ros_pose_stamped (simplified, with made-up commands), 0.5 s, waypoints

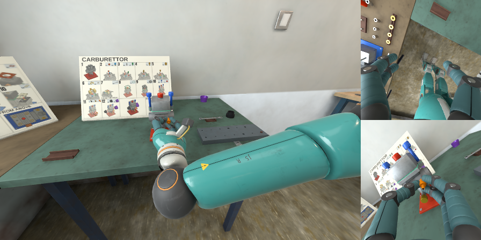R 547 -23 89, 100 0 -1, -1 -82 -57, 0, tips 0 -9 144, 12 10 145, -12 7 145. L 371 339 222, 1 -1 -100, 35 -94 1, 95, tips 0 56 146, 12 -55 147, -12 -56 147. Base. Head -9 29. Camera 197 -14 283, 87 -13 -48, -15 -99 0
right_pose: {position: {x: 0.5471, y: -0.0233, z: 0.0888}, orientation: {x: -0.677, y: 0.212, z: -0.673, w: 0.209}}
right_gripper: {position: 0.0000}
right_thumb: {thumb_x: 0.0000, thumb_y: -0.0089, thumb_z: 0.1439}
right_index: {index_x: 0.0115, index_y: 0.0098, index_z: 0.1453}
right_middle: {middle_x: -0.0115, middle_y: 0.0067, middle_z: 0.1453}
left_pose: {position: {x: 0.3714, y: 0.3395, z: 0.2221}, orientation: {x: 0.984, y: 0.178, z: 0.004, w: 0.005}}
left_gripper: {position: 0.0946}
left_thumb: {thumb_x: 0.0000, thumb_y: 0.0563, thumb_z: 0.1458}
left_index: {index_x: 0.0115, index_y: -0.0553, index_z: 0.1466}
left_middle: {middle_x: -0.0115, middle_y: -0.0555, middle_z: 0.1467}
base: {forward: 0.0000, left: 0.0000, turn_left: 0.000}
head: {pan: -0.150, tilt: 0.500}

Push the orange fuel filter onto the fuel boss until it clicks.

right_pose: {position: {x: 0.5588, y: -0.0238, z: 0.0890}, orientation: {x: -0.676, y: 0.212, z: -0.675, w: 0.208}}
right_thumb: {thumb_x: 0.0000, thumb_y: 0.0171, thumb_z: 0.1279}
right_index: {index_x: 0.0115, index_y: -0.0112, index_z: 0.1353}
right_middle: {middle_x: -0.0115, middle_y: -0.0143, middle_z: 0.1343}
left_pose: {position: {x: 0.3726, y: 0.3395, z: 0.2215}, orientation: {x: 0.984, y: 0.178, z: 0.003, w: 0.005}}
left_thumb: {thumb_x: 0.0000, thumb_y: 0.0564, thumb_z: 0.1458}
left_index: {index_x: 0.0115, index_y: -0.0552, index_z: 0.1468}
left_middle: {middle_x: -0.0115, middle_y: -0.0559, middle_z: 0.1466}
base: {forward: 0.0001, left: 0.0000, turn_left: 0.000}
head: {pan: -0.147, tilt: 0.499}
